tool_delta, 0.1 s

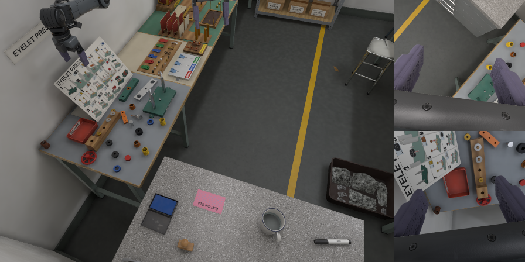R -581 723 898, 0 100 0, 94 0 -35, 94. L 36 505 810, 7 90 -42, -98 0 -18, 94. Base. Camera 1919, -3 83 56, 100 4 0

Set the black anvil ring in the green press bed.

R500500500 L500500500 B497506487
